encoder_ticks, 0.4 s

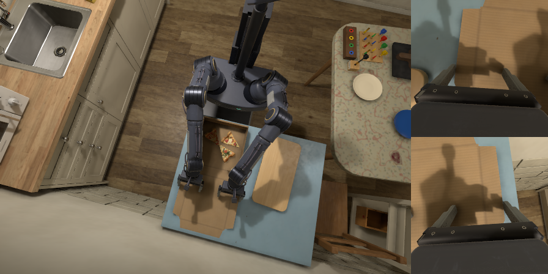R joints -19 57 -16 61 -22 36 23, 731 -125 861, 54 -4 -84, -2 -100 4, 110. L joints -14 58 -3 59 -38 41 33, 730 105 861, 53 4 -85, 2 -100 -4, 110. Torso joints 420. Base. Camera 647 -54 1969, -19 -5 -98, -24 97 0
1835,2700,1868,2739,1793,2459,2310,110,1885,2706,2016,2720,1610,2512,2420,110,420,0,0,2048

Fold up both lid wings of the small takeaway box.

1791,2719,1843,2713,1772,2497,2329,110,1839,2725,1993,2694,1590,2550,2435,110,420,0,0,2048
